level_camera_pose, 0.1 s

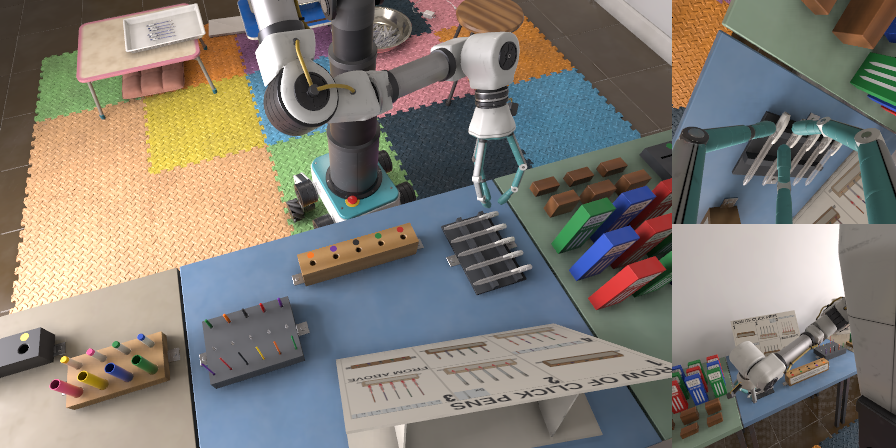R 302 738 523, 14 87 -48, 25 -50 -83, 21, tips 0 -17 200, 15 9 199, -15 9 199. Camera 1556, -4 84 54, 100 4 0
R576685381514587452525450417021t500500500i500500500m500500500

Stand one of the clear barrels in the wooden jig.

R576686380515587452525450417021
